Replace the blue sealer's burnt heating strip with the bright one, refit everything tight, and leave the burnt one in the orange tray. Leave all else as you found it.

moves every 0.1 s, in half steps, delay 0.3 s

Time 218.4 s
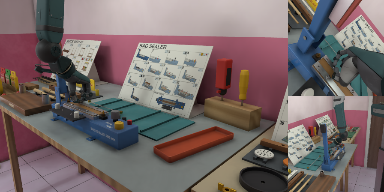C516 R441570470506600501555496583000t512538606i525553608m506544570e429431448

Rt508497500i493504500
Rt508498500i492503500
Rt506500499i496499499
Rt503504498i499494498
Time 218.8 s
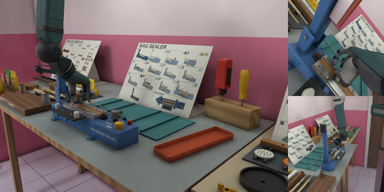C516 R441571470506600501555496583000t510535605i526557608m506544570e429431448

Rt501508498i501490497
Rt499508498i501490497
hold
hold
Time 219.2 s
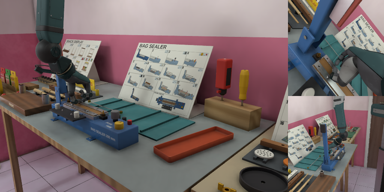C516 R441571470506600501555496583001t519535605i519558607m506544570e429431448

Rt499508497i502492496
Rt498508496
hold
Rt498509496i502492496
